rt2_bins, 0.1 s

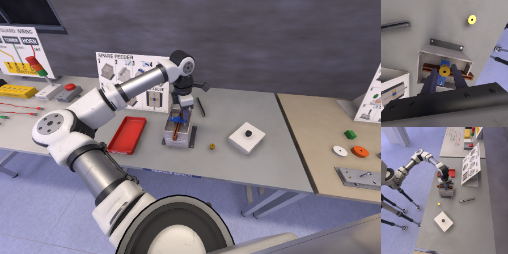R 689 -87 154, 1 0 -100, -100 -9 -1, 35. Base. Camera 246 -17 582, 64 -14 -75, -22 -98 0

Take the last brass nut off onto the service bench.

0 128 128 128 128 128 85 175 128 128 128
